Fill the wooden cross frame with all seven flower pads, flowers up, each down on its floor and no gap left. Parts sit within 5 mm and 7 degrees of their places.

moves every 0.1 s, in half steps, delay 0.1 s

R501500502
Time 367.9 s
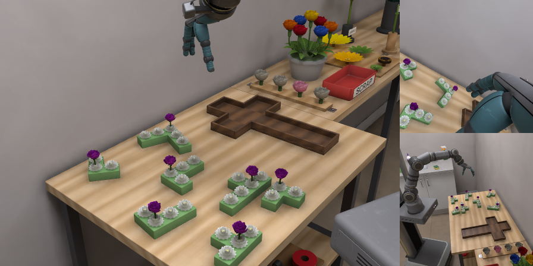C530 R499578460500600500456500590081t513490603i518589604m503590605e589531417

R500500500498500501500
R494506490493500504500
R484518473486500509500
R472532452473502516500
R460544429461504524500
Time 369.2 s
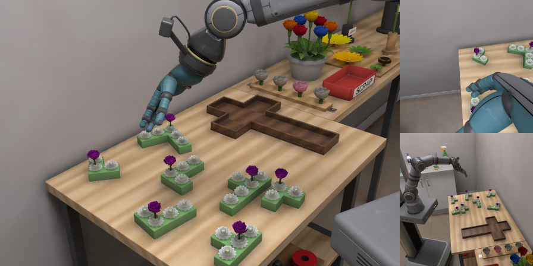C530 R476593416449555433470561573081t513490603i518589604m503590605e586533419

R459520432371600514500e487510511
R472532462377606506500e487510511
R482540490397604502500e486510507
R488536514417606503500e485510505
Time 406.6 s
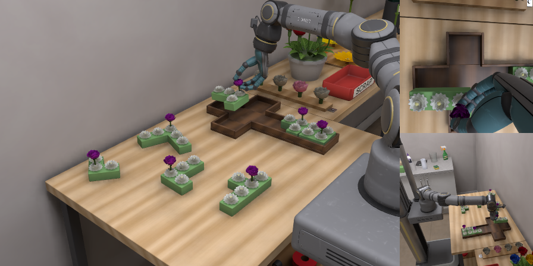C530 R528631554420560496560580502016t513524604i518552606m504554605e591582486

hold
R500500500
hold
hold
hold
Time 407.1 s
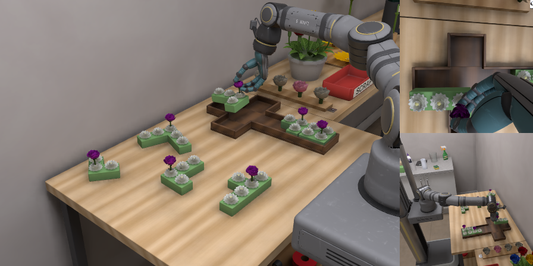C530 R528632554420560496560580503016t513524604i518552606m504554605e591582486

hold
R497498498
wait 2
R500500500499500502500
R500500500
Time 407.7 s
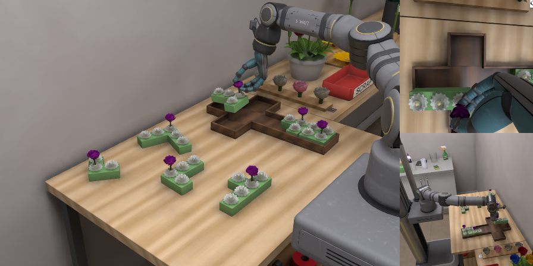C530 R528632554420560496560580503016t513524604i518552606m504554605e591582486

hold
hold
R501502498501500506500
R501504498500502510500
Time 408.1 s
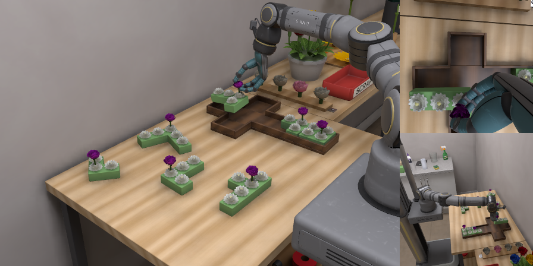C530 R528632554420559496559581503016t513524604i518552606m504554605e591582486

R504508498501502513500
R503512500501502516500
R503516500
R501518498501502508500
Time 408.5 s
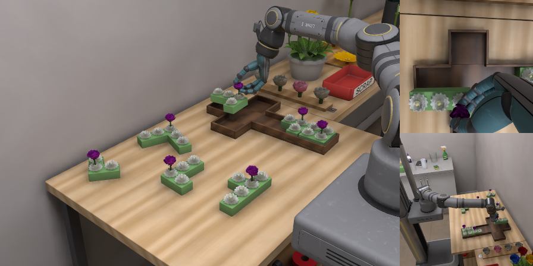C530 R528634554415553497553585503016t513524604i518552606m504554605e596583486

R501518498
R500518500
R500516500
R500512500
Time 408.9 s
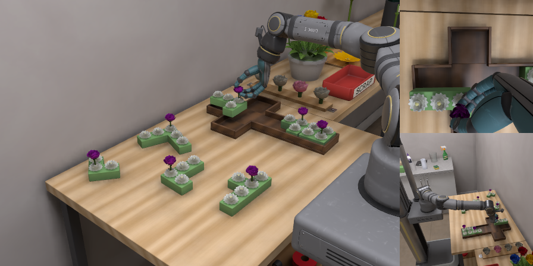C530 R528637554414552498552586503016t513524604i518552606m504554605e598585486

hold
hold
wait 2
R500502500
R500506500
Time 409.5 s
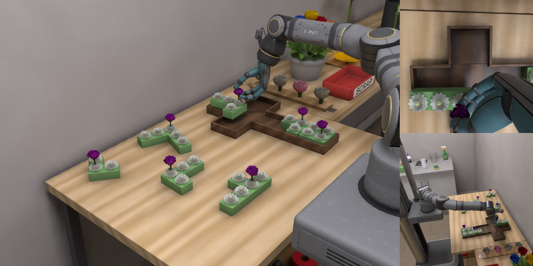C530 R528638554414552498552586502016t513524604i518552606m504554605e598585486

R499512502
R499514502
R499514502
R498514499
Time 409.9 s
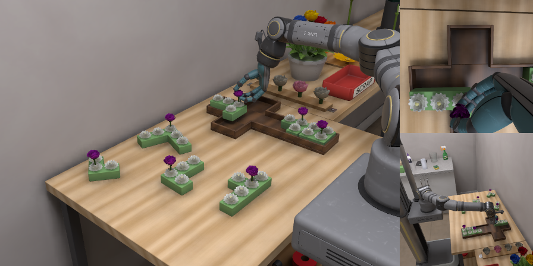C530 R528640554414552498552586502016t513524604i518552606m504554605e597586486

R498514499
R498514499
R497514500
hold
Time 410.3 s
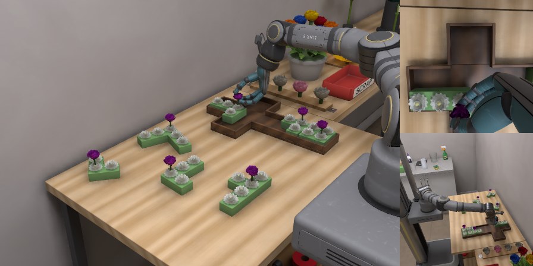C530 R528642554414552498552586503016t513524604i518552606m504554605e597587486

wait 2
R500500500m500499500
Rt501502499i500498499m500499500
Rt500499500i500501500m500501500
Rt500499500
Rt500498500i500502500m500502500
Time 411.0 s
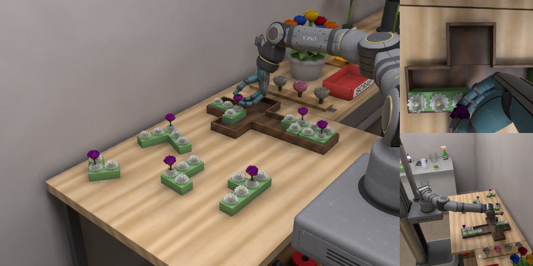C530 R528643554414552498552586503019t512523604i518554606m504555605e597588486

Rt500498500i500503500m500503500
Rt500495500i500505500m500505500
Ri500507500m500505500
Ri500505500
hold
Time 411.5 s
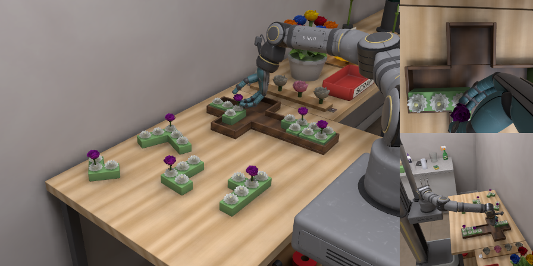C530 R528643554414552498552586503029t512518604i518560606m504560605e597588486

R504496501
R513492499
R524480500
R534468500
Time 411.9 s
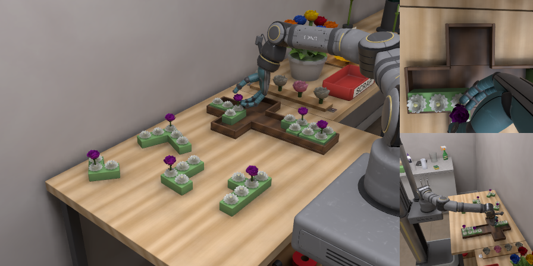C530 R530642554415552498552586502030t512518604i518561606m504561605e599587486

R531452498
R517436487499502502500
R486440468499506502500
R451458445499510502500
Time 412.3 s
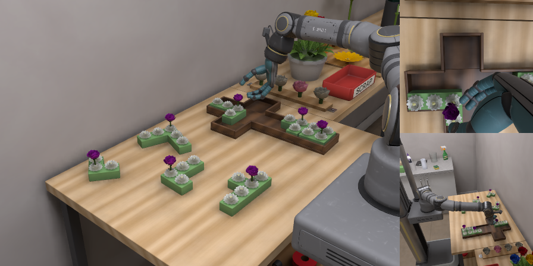C530 R533633552414551499551586502030t512518604i518561606m504561605e603582485

R417480421500516500500
R393492401499520502500
R378498388499522502500
R373500382499524502500e465464497
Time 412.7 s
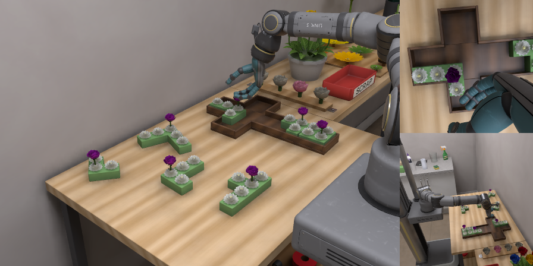C530 R518631539414551507551586497030t512518604i518561606m504561605e604576483

R370500380499524502500
R370500380500524503500
R370500380500524503500
R370500380500526503500
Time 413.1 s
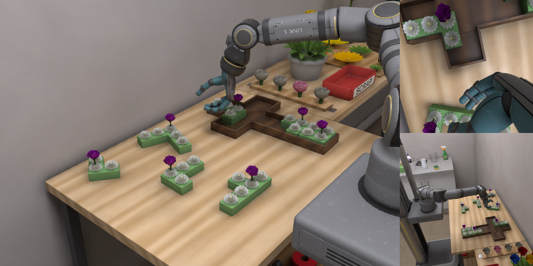C530 R497631520416550519549586490030t512518604i518561606m504561605e594569483

R369498381499526502500
R367498380499526502500
R369498381500526503500
R370500380500526503500
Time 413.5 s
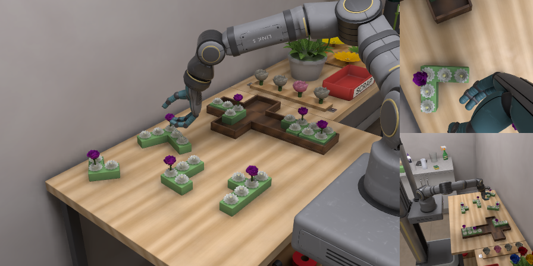C530 R475631501419550530547587483030t512518604i518561606m504561605e575565479

R372500384500524503500
R377502387500524503500
R389510398500520503500
R407522414500518503500
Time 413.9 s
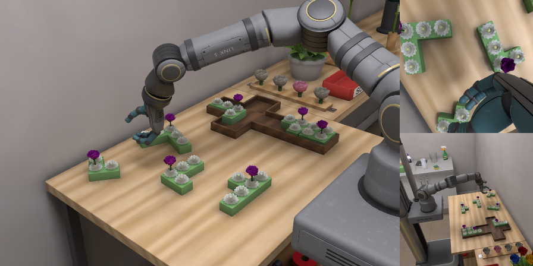C530 R455631483423549541543587477030t512518604i518561606m504561605e555567469

R432528434500514503500
R457526457
R477518476
R490508490500502500500
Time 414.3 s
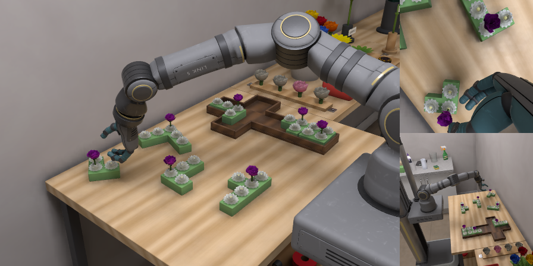C530 R446636474425548546541588475030t512518604i518561606m504561605e545571462

R497504498
hold
hold
hold
hold
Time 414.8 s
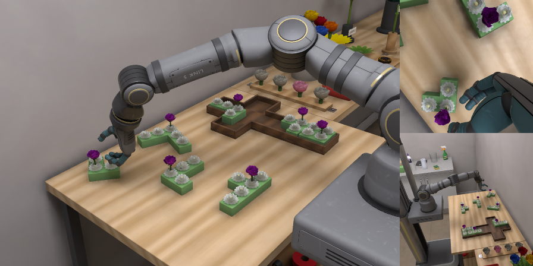C530 R446636474425548546541588475030t512518604i518561606m504561605e544572461

hold
R502498501
R503498502
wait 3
R490510507
R477520515
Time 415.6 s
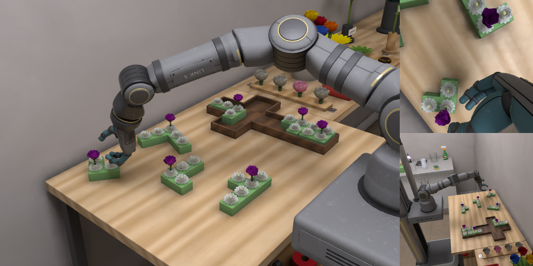C530 R446636474425548546541588475030t512518604i518561606m504561605e544572462

R460532525
R452536532
R455534529
R465526524
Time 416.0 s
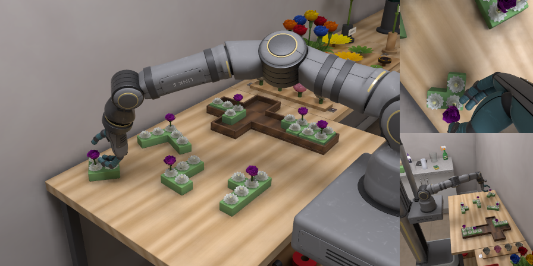C530 R439642479426548546541588474030t512518604i518561606m504561605e538581457

R478516516
hold
hold
hold
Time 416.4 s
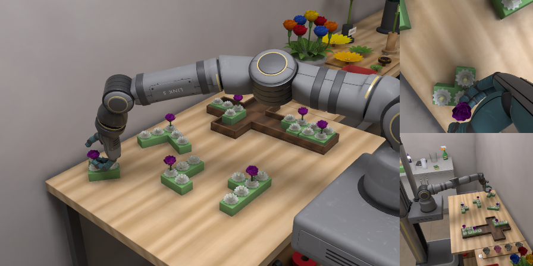C530 R436644480425548546541588475030t512518604i518561606m504561605e535586453

hold
R502500501t501503500i500496500m500498500
R503500500t501505500i500494500m500495500
Ri500494500
R503500500t500504500i500494500m500495500
R503502500t500504500i500494500m500495500
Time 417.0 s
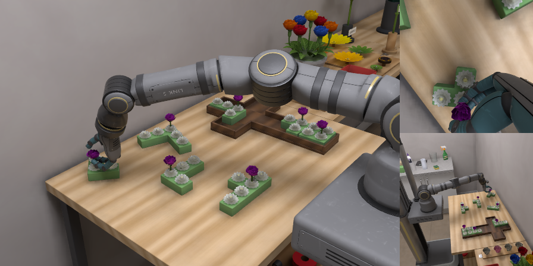C530 R436644480425548546541588475021t513522604i518556606m504556605e535586453

Ri500494500m500495500
R503502500t500499500i500499499m500495500
R502496501t500503500i499496499m500500499
R502478501t501508498i499494498m500500499
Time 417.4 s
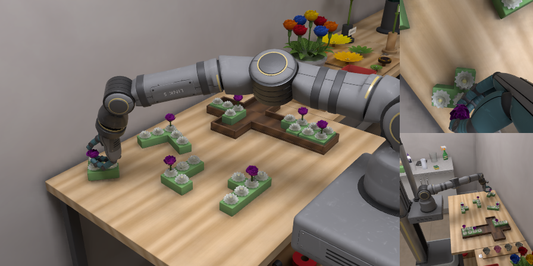C530 R436645480425548546541588475018t513521605i518552606m504552606e535586453

R502452504t501510498
R510418510500496500500m500498500
R526394519500494500500i500494498
R556392538500488500500
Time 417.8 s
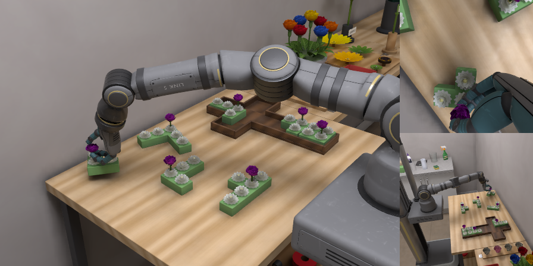C530 R437637481425548546541588475017t513523605i518552606m504553605e537580456

R586406555500480503500
R618436572500474503500e631428602
R639462585500470503500
R650482590500466503500
